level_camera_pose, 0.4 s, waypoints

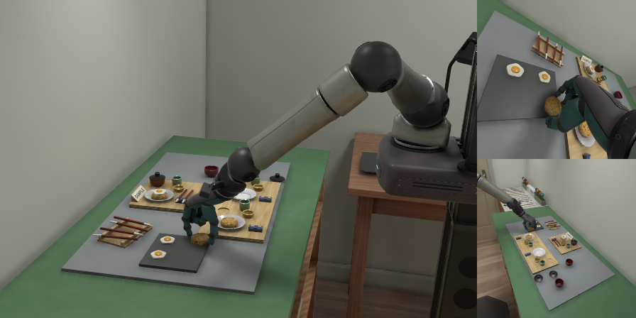R -75 656 1262, 0 100 0, -80 0 60, 34, tips 15 13 124, 15 81 125, 7 43 74, -10 40 66, -22 39 59. Base. Camera 689, 1 34 94, 100 -3 0
R481664566500600500420500560034t500500500i500500500m500500500r500500500l500500500 B500500500

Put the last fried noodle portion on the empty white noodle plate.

R481664566500600500420500560026t500506500i500494500l500501499
